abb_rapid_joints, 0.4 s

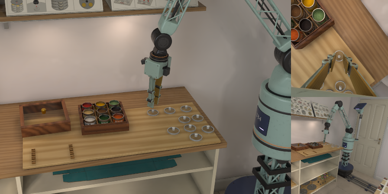R joints 12 36 122 -9 18 43, 671 -155 81, 6 -6 -100, -73 -68 0, 32. Torso joints 158. Camera 1190 1565 1066, -24 -85 -47, -97 26 2
MoveAbsJ [12.1,35.7,122.3,-9.3,17.9,43.4], vmax, fine, tool0;
g_MoveTo 31.7;
Set_torso [158.2];

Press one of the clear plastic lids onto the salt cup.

MoveAbsJ [12.1,37.0,122.2,-9.7,17.2,43.9], vmax, fine, tool0;
